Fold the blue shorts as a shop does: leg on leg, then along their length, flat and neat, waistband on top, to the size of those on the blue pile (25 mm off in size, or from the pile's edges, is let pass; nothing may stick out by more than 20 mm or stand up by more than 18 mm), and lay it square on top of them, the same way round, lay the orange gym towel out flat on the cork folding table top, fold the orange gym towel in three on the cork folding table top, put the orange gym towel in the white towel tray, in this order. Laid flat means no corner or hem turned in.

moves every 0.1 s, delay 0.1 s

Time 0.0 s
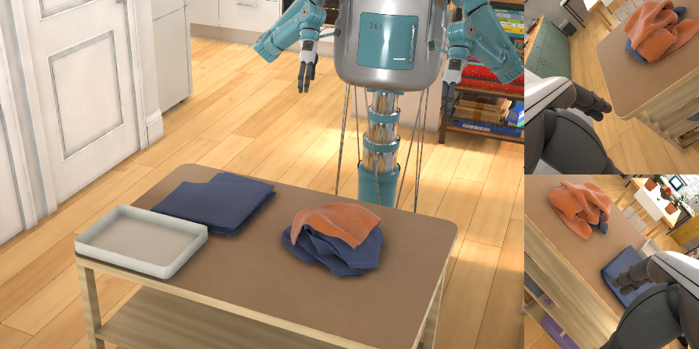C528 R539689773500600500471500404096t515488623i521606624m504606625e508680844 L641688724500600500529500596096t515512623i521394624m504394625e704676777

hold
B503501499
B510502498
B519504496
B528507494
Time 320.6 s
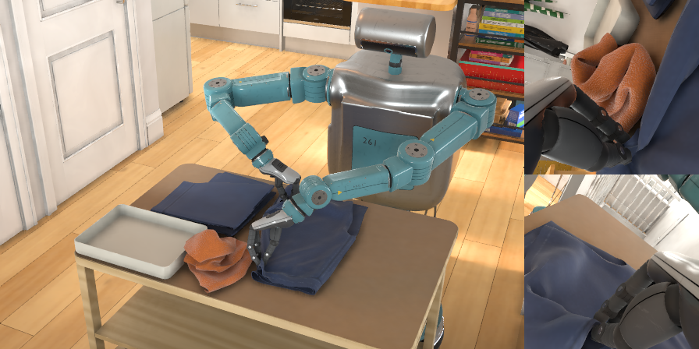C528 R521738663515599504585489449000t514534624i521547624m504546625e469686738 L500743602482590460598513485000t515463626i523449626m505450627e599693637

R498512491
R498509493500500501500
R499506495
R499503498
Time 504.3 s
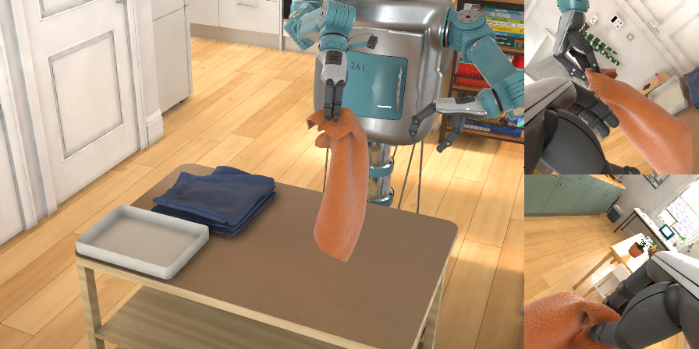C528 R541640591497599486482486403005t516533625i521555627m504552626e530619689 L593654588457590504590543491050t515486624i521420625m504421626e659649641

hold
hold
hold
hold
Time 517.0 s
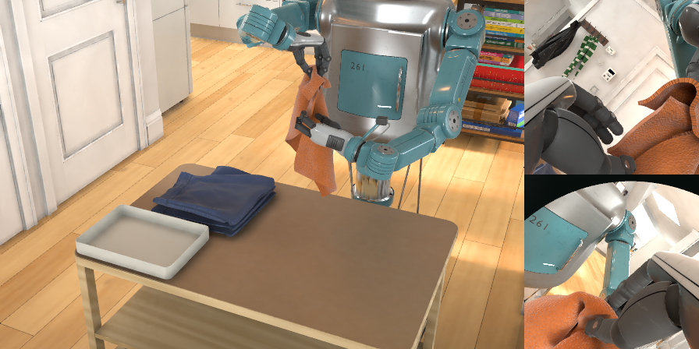C528 R536637652531594514585465539003t523534625i520555627m504548624e498622698 L532662642466490594592519535026t515474625i521433625m504433625e618674658

L499499506
L499499504
L499500502
hold
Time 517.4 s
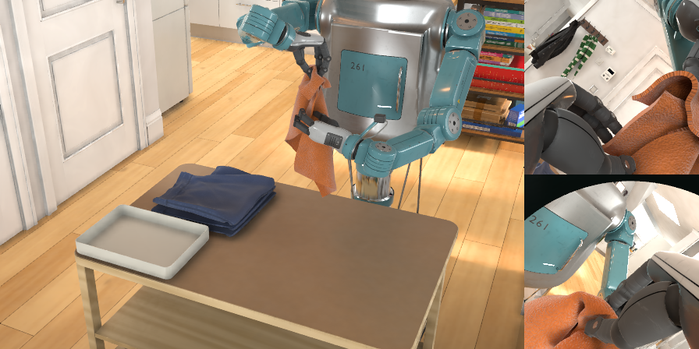C528 R536637652531594514585465539003t523534625i520555627m504548624e498622698 L531662644466490594592519535026t515474625i521433625m504433625e619676659

hold
hold
hold
hold
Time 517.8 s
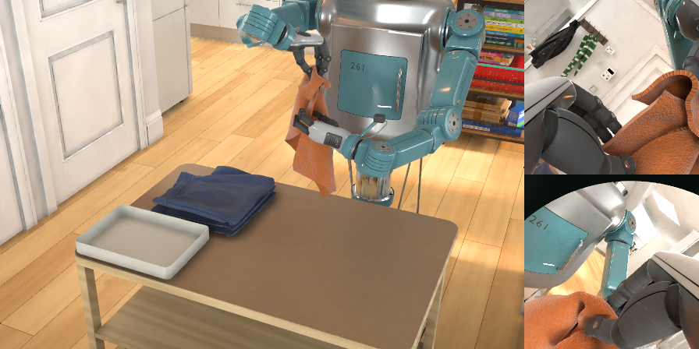C528 R536637652531594514585465539003t523534625i520555627m504548624e498622698 L531662644466490594592519535026t515474625i521433625m504433625e619676659

Lt500494500i500505500m500505500
hold
Li500505500m500505500
Lt500495500i500506500m500505500
Lt500495500i500505500m500505500
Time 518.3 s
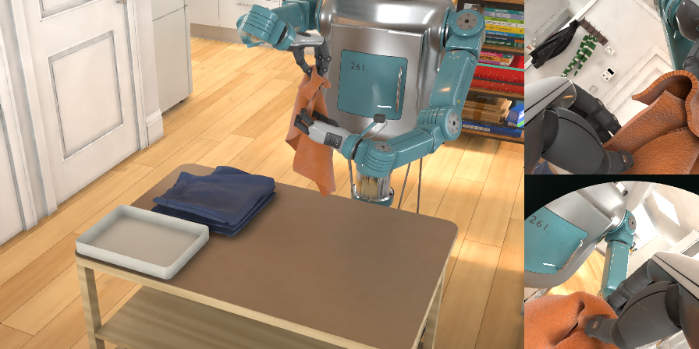C528 R536637652531594514585465539003t523534625i520555627m504548624e498622698 L531662644466490594592519535015t515468625i521438626m504438625e619676659

Lt500495500i500506500m500505500
Lt500495500i500506500m500505500
Lt500495500i500506500m500505500
Lt500495500i500507499m500505500
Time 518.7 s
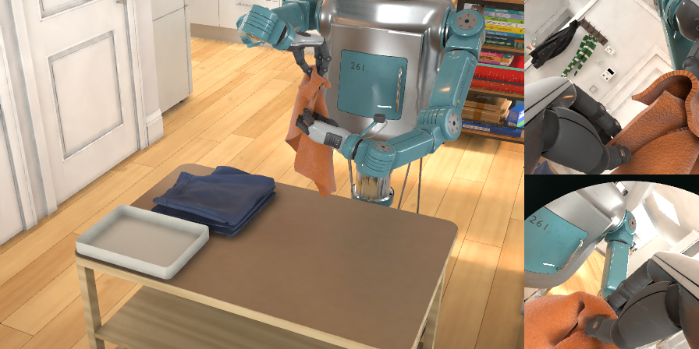C528 R536637652531594514585465539003t523534625i520555627m504548624e498622698 L531662644466490594592519535002t515462625i521446626m504445626e619676659

Lt500493500i500507499m500505500
Lt500492499i500507498m500506500
Lt500495498i499505498m500504499
Lt500489496i499508497
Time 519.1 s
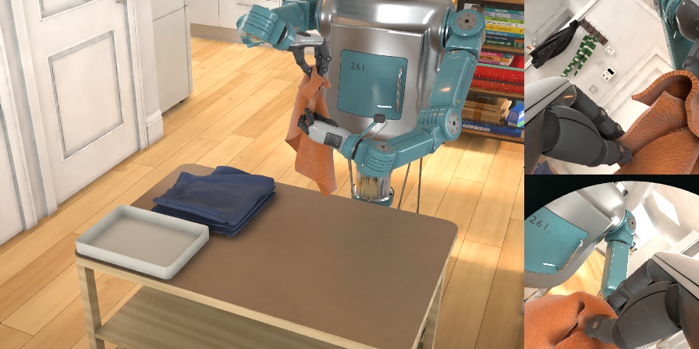C528 R536637652531594514585465539003t523534625i520555627m504548624e498622698 L531662644466490594592519535000t515462626i522448626m504449627e619676659

Lt501483494i498511496m500504497
Lt501478493i498512495m500505497
hold
hold
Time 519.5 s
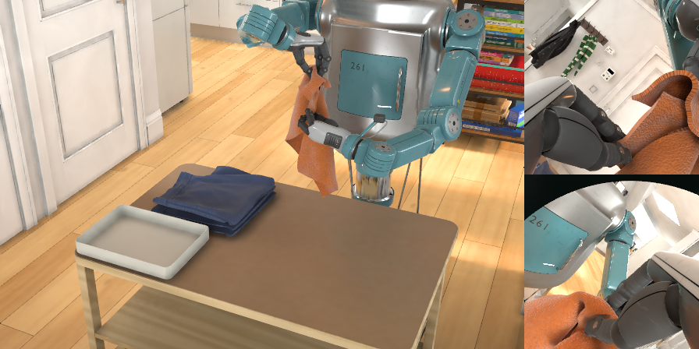C528 R536637652531594514585465539003t523534625i520555627m504548624e498622698 L531662644466490594592519535000t515463626i521449626m503450625e619676659

hold
hold
hold
L500500501
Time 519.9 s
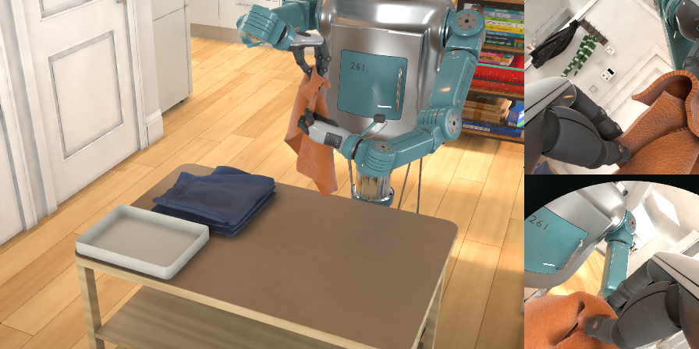C528 R536637652531594514585465539003t523534625i520555627m504548624e498622698 L531662644466490594592519535000t515461626i521448626m503450626e619676659

hold
hold
hold
hold
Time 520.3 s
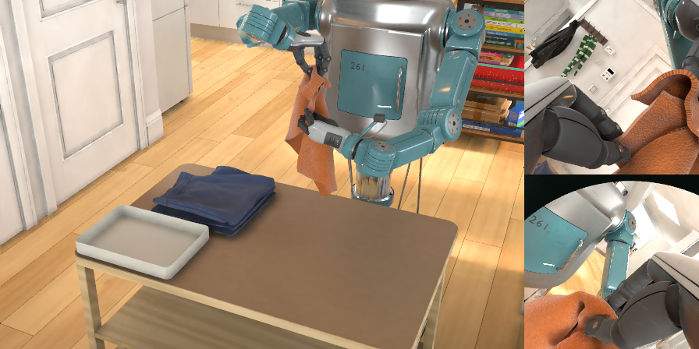C528 R536637652531594514585465539003t523534625i520555627m504548624e498622698 L531662645466490594592519535000t515461626i521448626m503450626e619676659

hold
hold
hold
L501499498499499499500
L502498496498499498500
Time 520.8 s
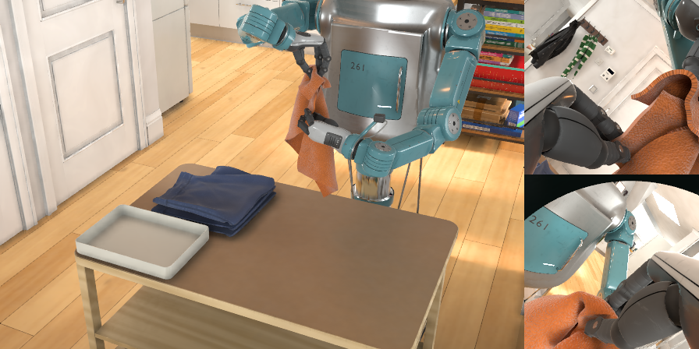C528 R536637652531594514585465539003t523534625i520555627m504548624e498622698 L531662644466490594592519535000t515461626i521448626m503450626e619676659

R500500500 L504497495496499496500
R499501500 L505495493495498494500
L507493491494497492500
R499501501 L508492490493497491500
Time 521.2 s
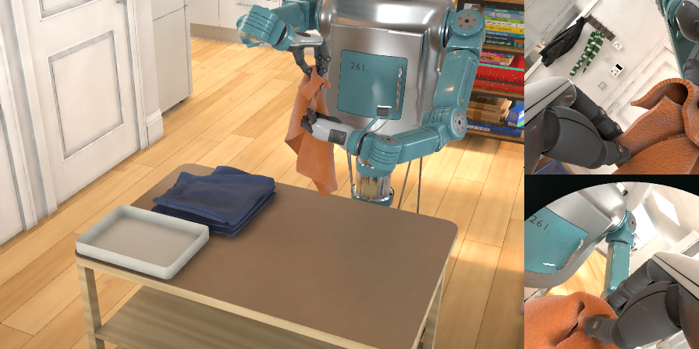C528 R535637652531594514585465539003t523534625i520555627m504548624e498622698 L533661642463498593592515537000t515461626i521448626m503450626e621675657

R499501501 L509491489493498491500
R498501500 L508491490493497491500
R498501500 L508491491492497490500
R499502501 L509490492492497490500
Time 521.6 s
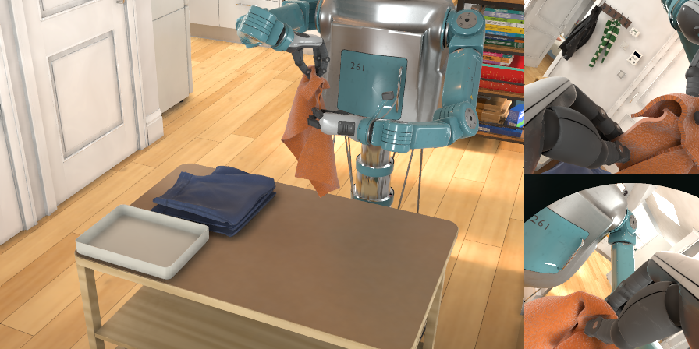C528 R535638652531594514585465539003t523534625i520555627m504548624e498622698 L536658637460513591592506539000t514461626i521448626m503450626e627671652

L509490493492497491500
R499501500 L509490494492496492500e516487489
R499501500 L509490494492496493500
R499502500 L510490494491495494500
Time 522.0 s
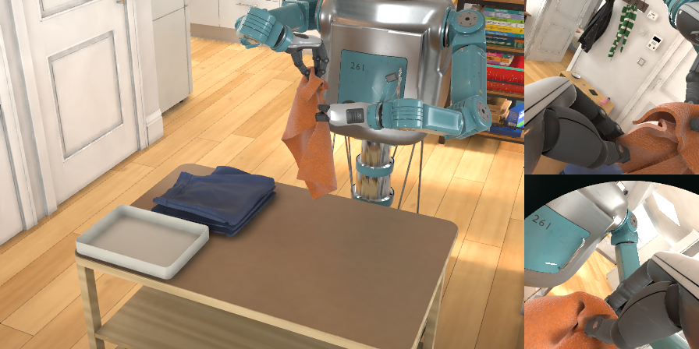C528 R534638652531594514585465539003t523534625i520555627m504548624e498623698 L540654634458529586590500544000t514461626i521448626m503450626e633666648

L509489495490495494500
R498501500 L509489496490495494500
R499502501 L509488496491495494500
R499502501 L509488496491494494500
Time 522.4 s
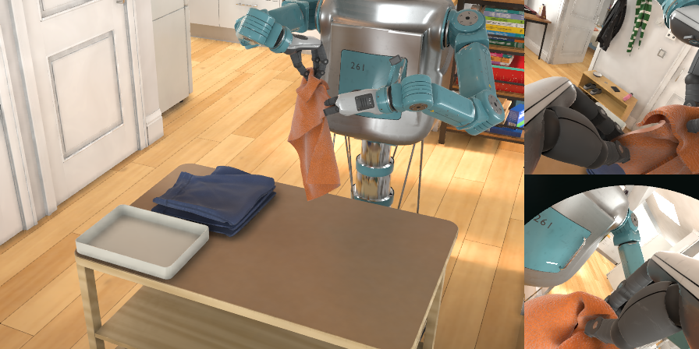C528 R534639652531594514585465539003t523534625i520555627m504548624e497623699 L544650632455546576586498551000t514461626i521448626m503449626e641660644

R499502500 L509488496491494494500
R499501500 L510488496491495494500
R499502500 L510488496491495494500
L509488497491495494500
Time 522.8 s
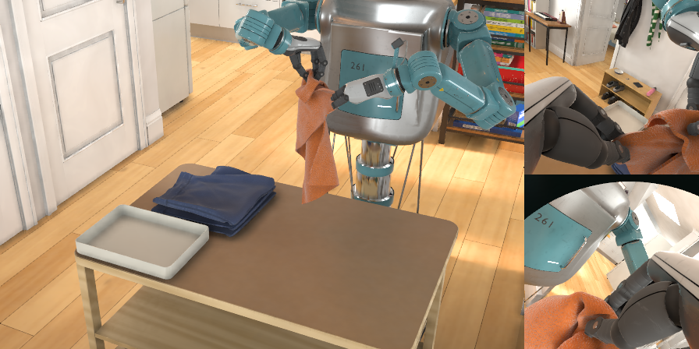C528 R534640652532594514585465539003t522534625i520555627m504548624e497624699 L548646630454558567582498558000t514461626i521448626m503449626e644656642

R499502501 L508488498491495495500
L507490497493496496500
R499501501 L506493497495497497500
L504495497496498498500
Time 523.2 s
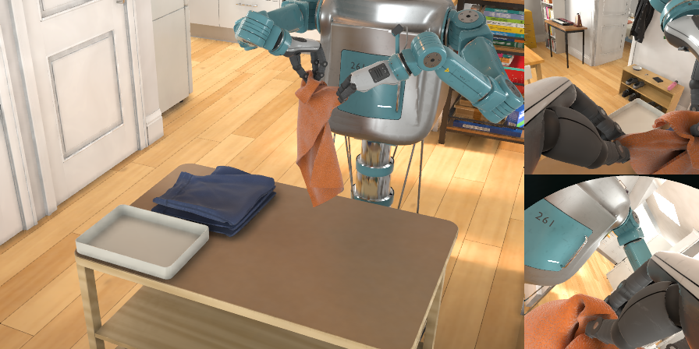C528 R534640652532594514585465539003t521534625i520555627m504548624e497624699 L550642629454569557578500563000t514461626i521447626m503449626e648650640

L503497498
R499501501
hold
hold
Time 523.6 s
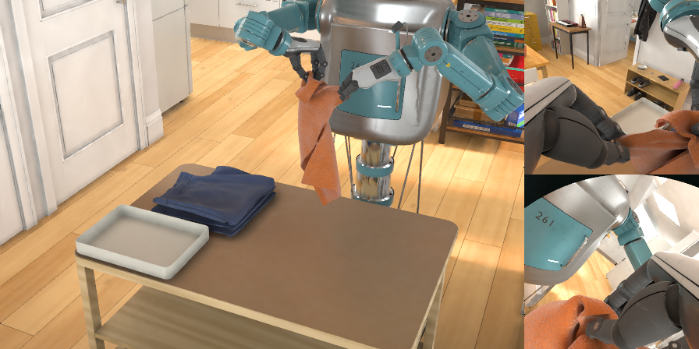C528 R534640652532594514585465539003t521534625i520555627m504548624e497624699 L551641629455571554577500564000t514461626i521447626m503449626e648649639

hold
hold
hold
hold
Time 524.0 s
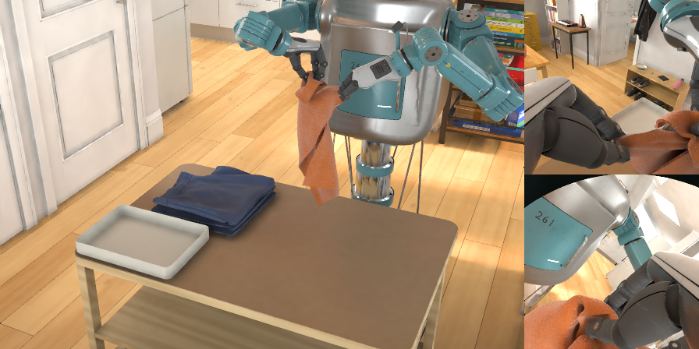C528 R534640652532594514585465539003t521534625i520555627m504548624e497624699 L551641629455571554577500564000t514461626i521447626m503449626e648649639

hold
hold
hold
Rt496517494
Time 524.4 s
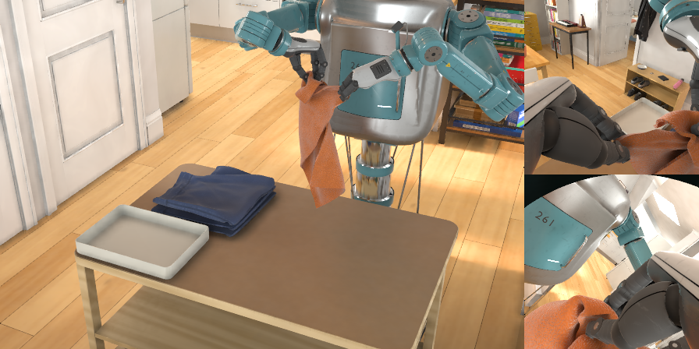C528 R534640652532594514585465539003t521534625i520555627m504548624e497624699 L551641629455571554577500564000t514461626i521447626m503449626e648649639

Rt495508497i501495498m500507501
Rt494490499i501517501m499520502
Rt495478499i500527499m500529502 L501499498
Rt498475499i499525498m500524500
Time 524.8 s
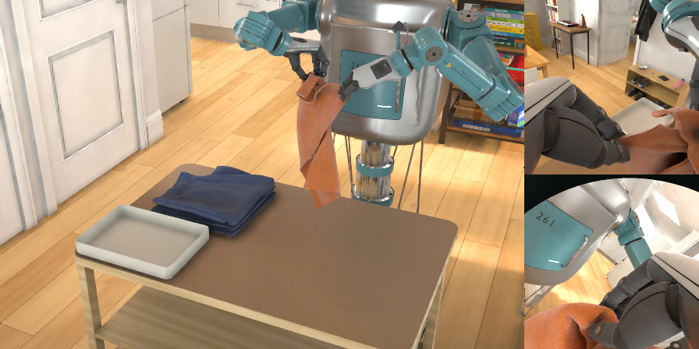C528 R533641652532594514585465539028t516525625i521569628m504567626e497624699 L551641628454571554577500564000t514461626i521447626m503449626e648649639

Rt499484500i500515498m500518500
Rm500509500
Rm500505500
hold
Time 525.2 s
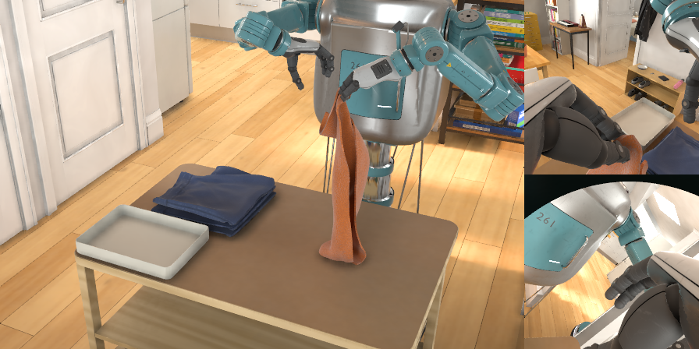C528 R533641653531594515585465539060t515509625i521584626m504584626e497624699 L551641628454571554577500564000t514461626i521447626m503449626e648649639

hold
hold
hold
hold
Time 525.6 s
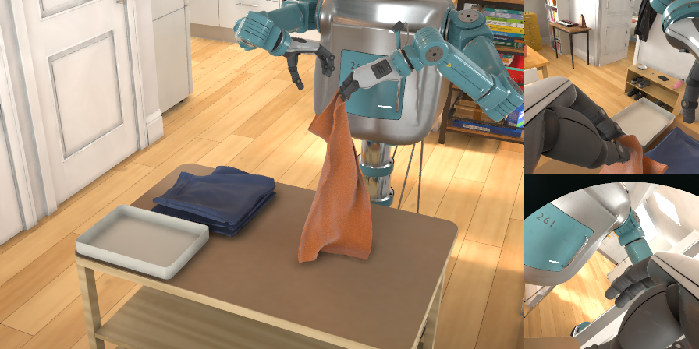C528 R533641653531594515585465539060t515509625i521584626m504584625e497624699 L551641628454571554577500564000t514461626i521447626m503449626e648649639

hold
hold
hold
hold
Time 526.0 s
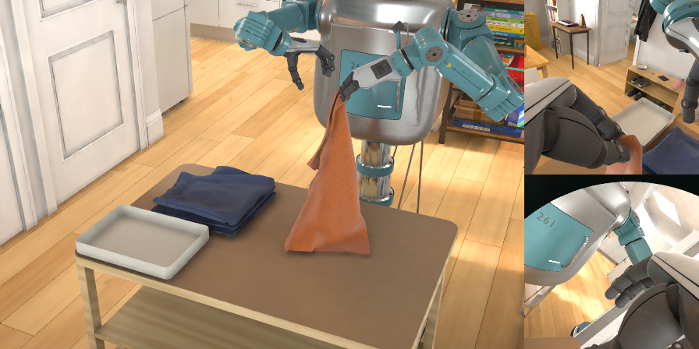C528 R533641653531594515585465539060t515509625i521584626m504584625e497624699 L551641628454571554577500564000t514461626i521447626m503449626e648649639

hold
hold
hold
hold
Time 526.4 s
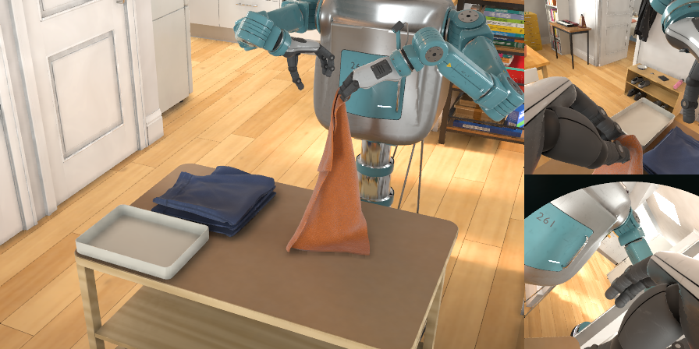C528 R533641653531594515585465539060t515509625i521584626m504584625e497624699 L551641628454571554577500564000t514461626i521447626m503449626e648649639

hold
hold
hold
hold
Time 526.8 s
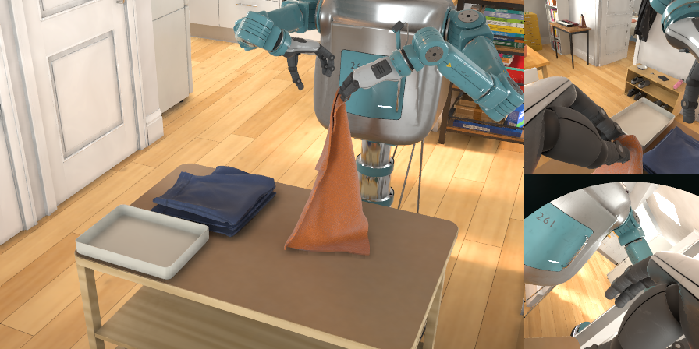C528 R533641653531594515585465539060t515509625i521584626m504584625e497624699 L551641628454571554577500564000t514461626i521447626m503449626e648649639

hold
hold
hold
hold
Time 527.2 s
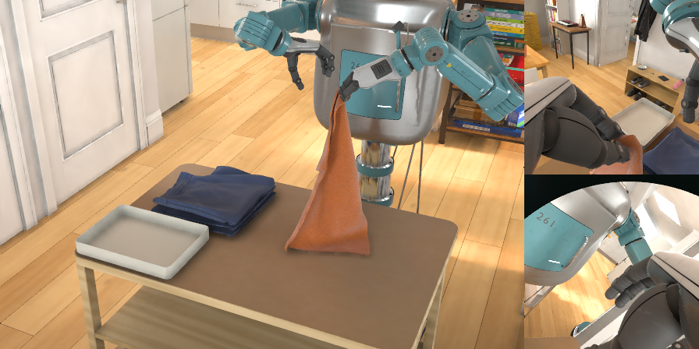C528 R533641653531594515585465539060t515509625i521584626m504584625e497624699 L551641628454571554577500564000t514461626i521447626m503449626e648649639

hold
hold
hold
hold
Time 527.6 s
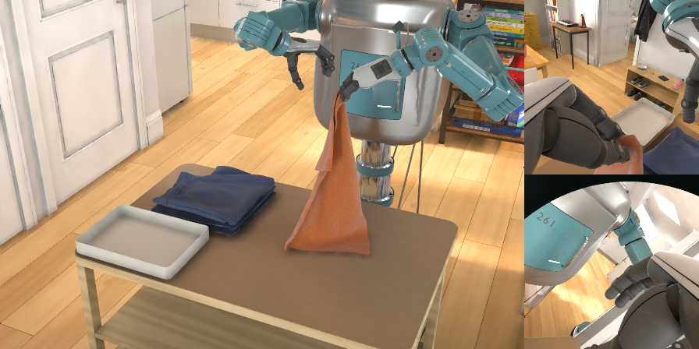C528 R533641653531594515585465539060t515509625i521584626m504584625e497624699 L551641628454571554577500564000t514461626i521447626m503449626e648649639

hold
hold
hold
hold
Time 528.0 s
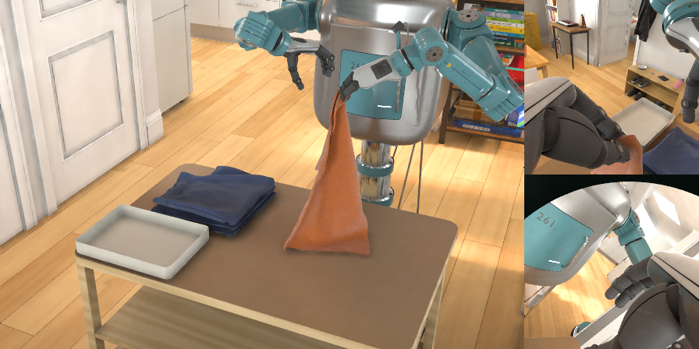C528 R533641653531594515585465539060t515509625i521584626m504584625e497624699 L551641628454571554577500564000t514461626i521447626m503449626e648649639

hold
hold
hold
hold
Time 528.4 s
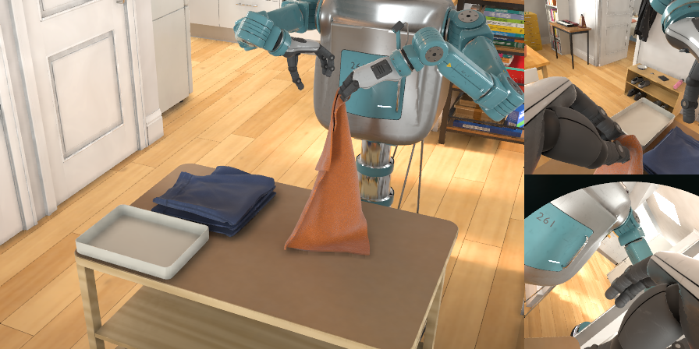C528 R533641653531594515585465539060t515509625i521584626m504584625e497624699 L551641628454571554577500564000t514461626i521447626m503449626e648649639

hold
hold
hold
hold
hold
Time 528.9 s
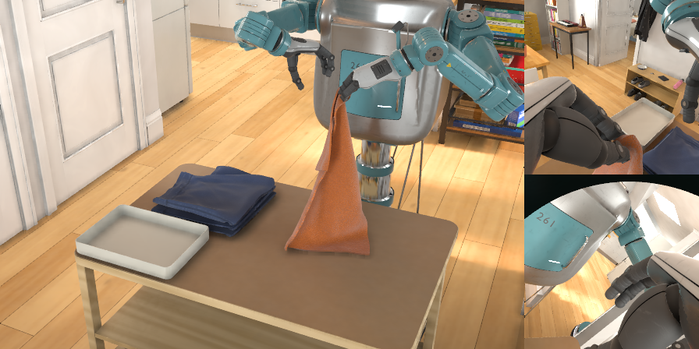C528 R533641653531594515585465539060t515509625i521584626m504584625e497624699 L551641628454571554577500564000t514461626i521447626m503449626e648649639

hold
hold
hold
hold
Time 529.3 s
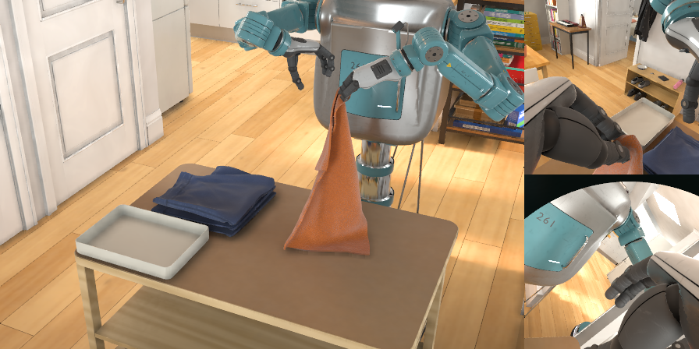C528 R533641653531594515585465539060t515509625i521584626m504584625e497624699 L551641628454571554577500564000t514461626i521447626m503449626e648649639

hold
R498500500501502501500t500503500i500497500m500496500 L500499500500500499500
R495499501502504501500t500508500i500492500m500491500 L500497499499501499500
R492499502504507500500t500511500i500488500m500488500 L500495499499502499500
R490499503505509500500t500511500i500488500m500489500 L500494499499502499500
R488499503506512501500t500505500i500494500m500494500 L501493499498502499500
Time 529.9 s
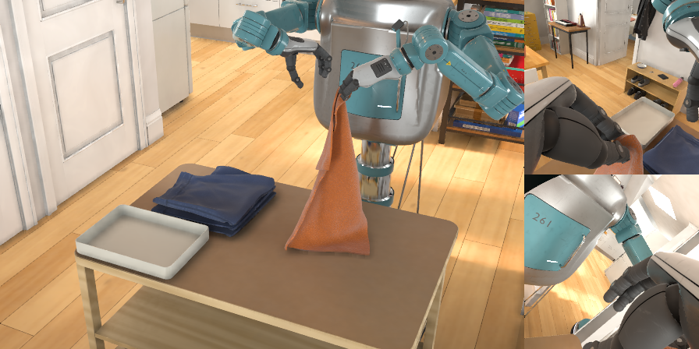C528 R532640653532594516587465533046t515516625i521577626m504576626e495624700 L551640628456572554578500563000t514461626i521447626m503449626e647648639

R486499503508514502500t500504500i500497500m500497500 L501491499497503498500
R485499503508515501500t500501499i500498499 L501490498497503498500
R485499503508515501500t501506499i500495499m500497499e482500515 L500491498498503498500
R486499503508515501500t500502500i500499500m500499500 L500491499497504498500
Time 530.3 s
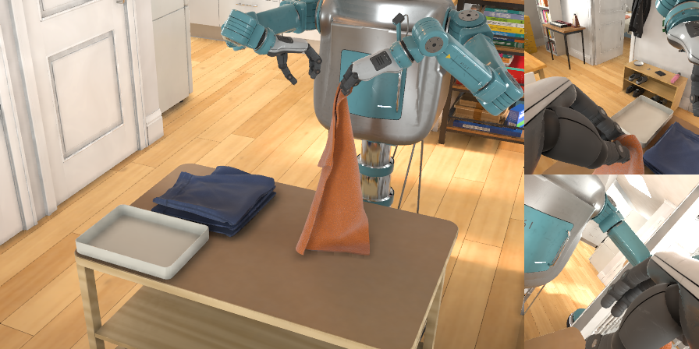C528 R525640655534592519593464509032t515523624i521569625m504570626e486626706 L552636627460575553580500560000t514461626i521447626m503449626e645643638

R487499503508515501500i500501500 L500491499497504498500
R488500503508515501500m500501500 L501490498497503498500
R488500502508515501500 L501491498498503498500
R488500501508515501500 L500491499498503498500
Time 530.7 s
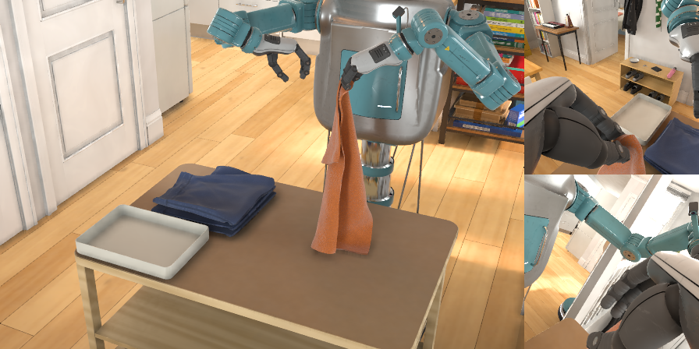C528 R520639656537590523593466484029t515524625i521569625m504569625e480627713 L552632627465578552583500555000t514461626i521447626m503449626e642639637

R489500501508515501500 L500491499497503498500
R490500501508515502500 L500490499497503498500
R491501501508515501500 L501490499497503498500
R492501501507515499500 L501491499497504499500
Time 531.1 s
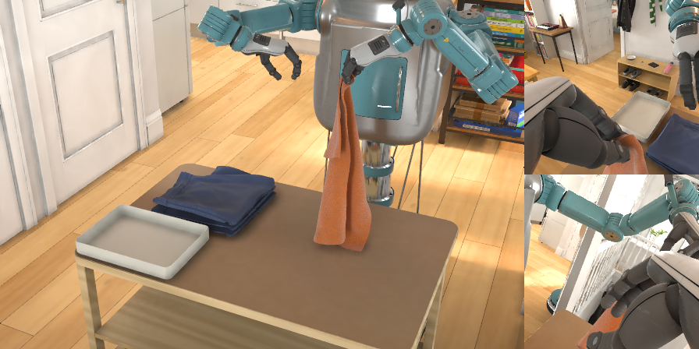C528 R515639656540588525587472460030t515524625i521569625m504569625e475627718 L553628626470581550586500552000t514461626i521447626m503450626e640634637

R492501501507514496500e489502515 L500491499497504500500
R492501500508513494500 L500490498497504501500
R492502500508513492500 L501490498496504501500
R492504499507513492500 L501491498496504501500
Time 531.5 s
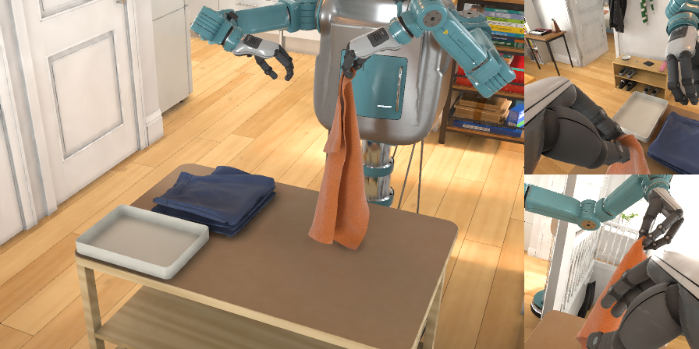C528 R513640657551582526575472440030t515524625i521569625m504569625e471629725 L553625625473583548589502546000t514461626i521447626m503450626e638631637

R492505499507513492500 L500491499496504501500
R493505499507513492500 L500490500496504501500
R492506499507513492500 L501490500496504501500
R492507499507513492500 L501490499496504501500
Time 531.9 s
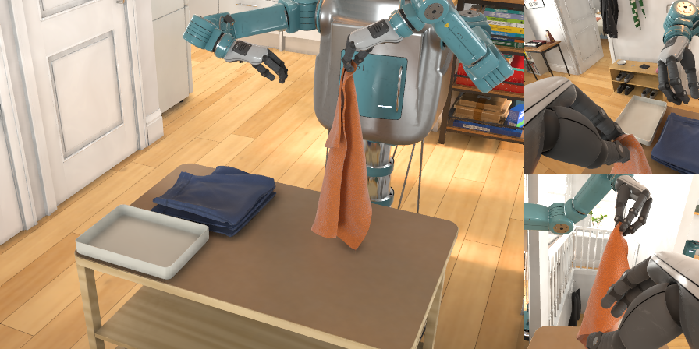C528 R510641656563574523561472426030t515524625i521569625m504569625e469632729 L553621625474585545591506541000t514461626i521447626m503450626e637629637

R493508499507513492500 L501490498496504501500
R493508498507514492500 L500490499496504501500
R493508498508514492500 L500491500496504501500
R493509498508513492500e494503517 L500490500496504501500
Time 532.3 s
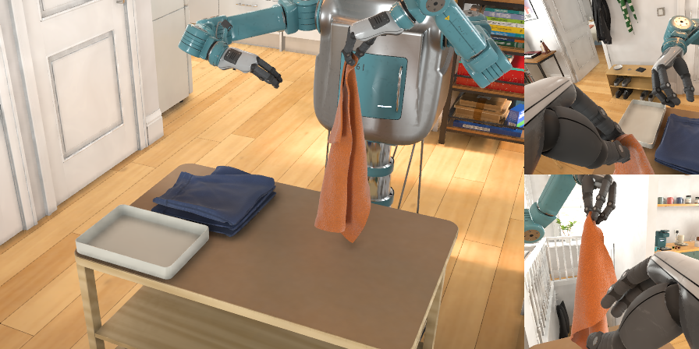C528 R507644655576563516539475411030t515524625i521569625m504569625e465637738 L553617624476588541593510535000t514461626i521447626m503450626e635625637

R494510497507513492500 L501490499496504501500
R494510497507513492500 L501491498497504501500
R495511497507513492500 L501490499497504501500
R495511497507513492500 L500490500496504501500
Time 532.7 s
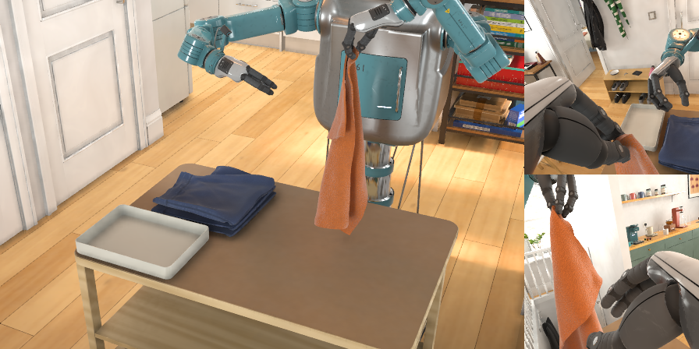C528 R505648653585552506518482403030t515524625i521569625m504569625e463639745 L554613624477590538595513529000t514461626i521447626m503450626e633622637

R496512497507514492500 L500490500496504501500
R496512497507514492500 L500490499496504501500
R496512497507513492500 L501491499496504501500
R497511497507511493500e500507510 L501492499496503500500
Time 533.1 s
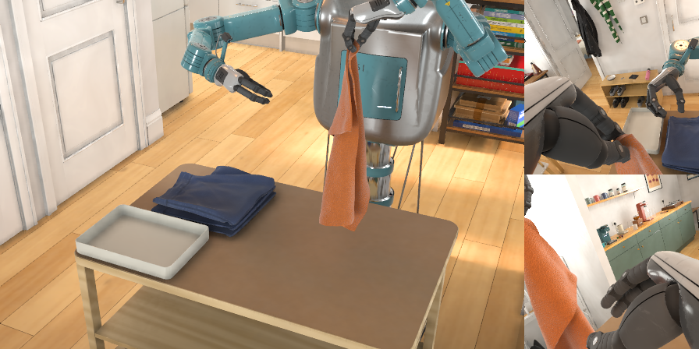C528 R503652652590542495499490401030t515524625i521569625m504569625e462640750 L554609623477591534596515523000t514461626i521447626m503450626e632619638

R498509497506509495500 L500493499497503500500
R499506497504507496500 L500495500
R499505498502505497500 L500496500499501501500
R500503499501503499500
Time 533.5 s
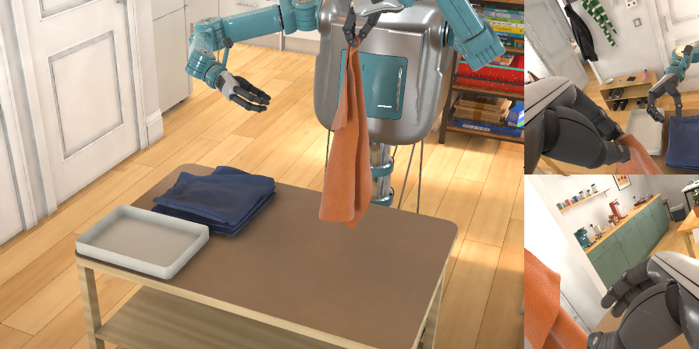C528 R503655650593535486485499401030t515524625i521569625m504569625e462642753 L554606623478592532597517518000t514461626i521447626m503450626e630616639

R500501500
hold
hold
hold
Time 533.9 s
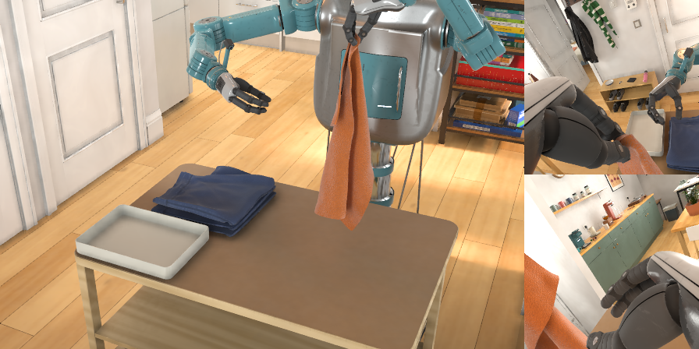C528 R502656650592534484483500402030t515524625i521569625m504569625e462642754 L554606623478592531597518517000t514461626i521447626m503450626e631616639

hold
hold
hold
hold
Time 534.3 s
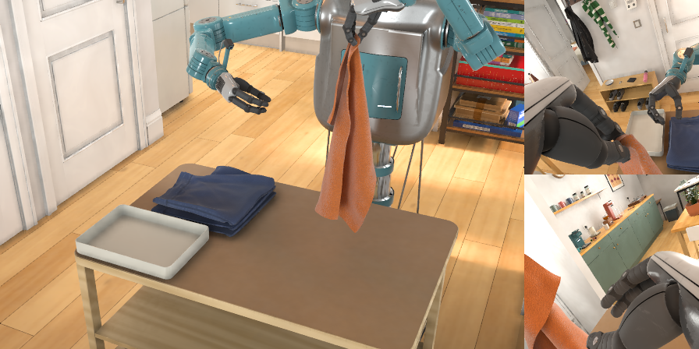C528 R502656650592534484483500402030t515524625i521569625m504569625e462642754 L554606623478592531597518517000t514461626i521447626m503450626e631616639

hold
hold
hold
hold
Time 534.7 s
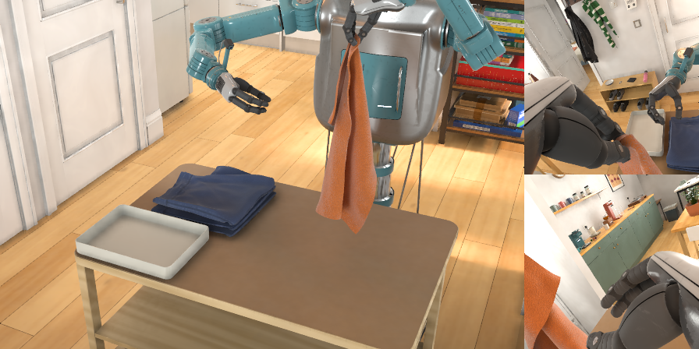C528 R502656650592534484483500402030t515524625i521569625m504569625e462642754 L554606623478592531597518517000t514461626i521447626m503450626e631616639

hold
hold
hold
hold
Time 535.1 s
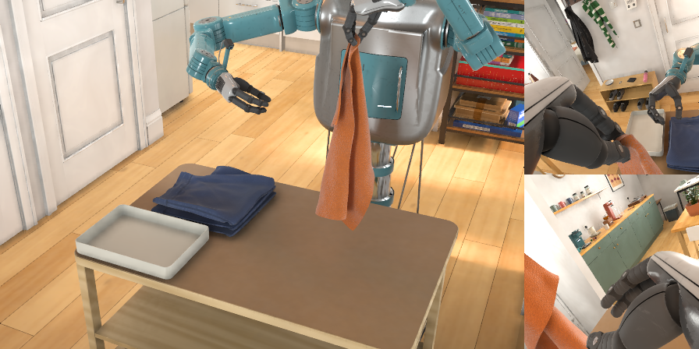C528 R502656650592534484483500402030t515524625i521569625m504569625e462642754 L554606623478592531597518518000t514461626i521447626m503450626e631616639

hold
hold
hold
hold
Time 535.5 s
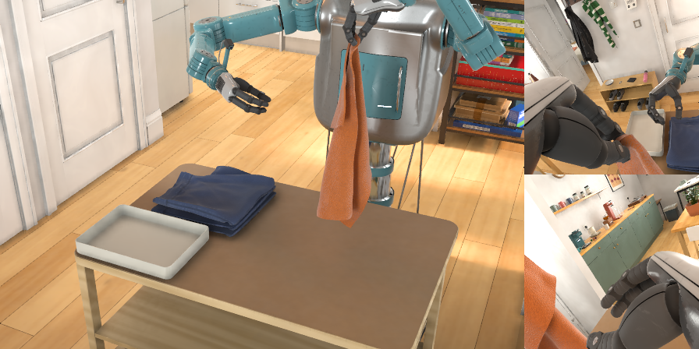C528 R502656650592534484483500402030t515524625i521569625m504569625e462642754 L554606623478592531597518518000t514461626i521447626m503450626e631616639

hold
hold
hold
hold
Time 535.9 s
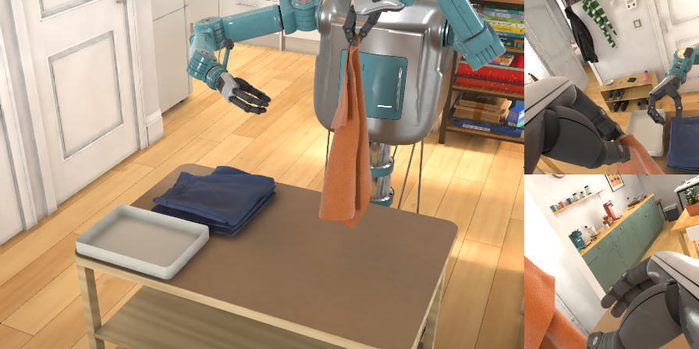C528 R502656650592534484483500402030t515524625i521569625m504569625e462642754 L554606623478592531597518518000t514461626i521447626m503450626e631616639

hold
hold
hold
hold
